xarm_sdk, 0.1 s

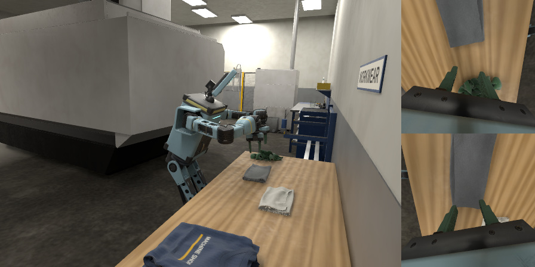R 478 -105 984, 10 0 -100, 94 33 9, 51. L 481 137 995, 11 1 -99, -90 42 -10, 49. Base. Camera 809 -1799 1449, -39 90 -20, 91 40 2
right.set_servo_cartesian([478.0, -104.5, 984.4, 174.7, 2.0, 109.1])
right.set_gripper_position(391)
left.set_servo_cartesian([480.6, 137.4, 994.6, -174.3, 3.0, -114.6])
left.set_gripper_position(377)
base.move(0.0, 0.0, 0.0)

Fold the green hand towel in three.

right.set_servo_cartesian([478.3, -102.9, 984.3, 174.8, 2.1, 109.1])
left.set_servo_cartesian([480.5, 139.0, 994.3, -174.2, 2.9, -114.6])
base.move(0.8, 11.0, 0.0)
